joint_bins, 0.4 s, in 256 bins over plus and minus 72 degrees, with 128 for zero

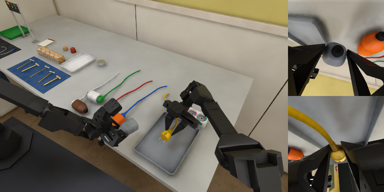R joints 35 50 49 30 100 -132, 413 -101 889, -54 22 -81, -26 -96 -9, 23. L joints 69 16 112 -61 34 95, 325 61 898, 63 -28 -72, 38 93 -3, 48. Camera 16 -218 1480, 62 36 -70, 49 -87 -2

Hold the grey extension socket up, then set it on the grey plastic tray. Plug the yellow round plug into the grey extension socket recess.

127 96 168 140 100 157 50 113 111 129 197 114 23 145
